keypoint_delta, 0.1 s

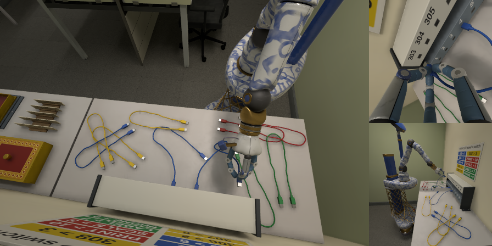R 150 577 77, -12 67 -74, 11 75 66, 6, tips 0 -6 144, 12 5 146, -13 5 145. Base. Camera 1566, -5 90 42, 100 5 0

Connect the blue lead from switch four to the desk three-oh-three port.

R500505492497503503496494495t500505497i478495487m521495488 B500500500
